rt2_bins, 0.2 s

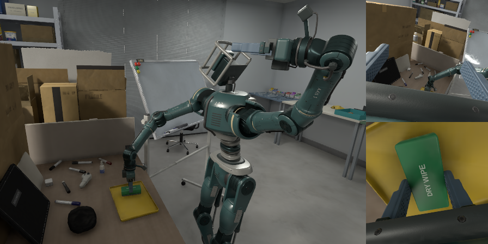R 535 -164 40, 1 0 -100, 10 100 0, 51. L 331 521 826, 49 -87 3, -87 -49 -4, 110. Base. Camera 735 1063 809, -37 -88 -28, -93 38 4

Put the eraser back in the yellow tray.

0 128 128 128 128 127 128 103 128 128 128 128 128 128 0 128 128 128
